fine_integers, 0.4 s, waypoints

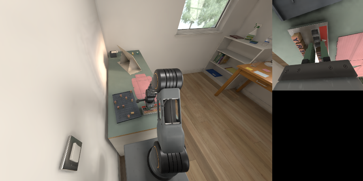R 462 -54 37, 1 0 -100, 100 1 1, 19. Base. Head -11 46. Camera 19 150 746, 68 -14 -72, -20 -98 0
46201,-5432,3666,22027,22312,58,1915,0,0,0,-2006,7996

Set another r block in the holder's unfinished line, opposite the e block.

46201,-5432,4066,22064,22326,16,2896,-8,0,5,-2116,7841
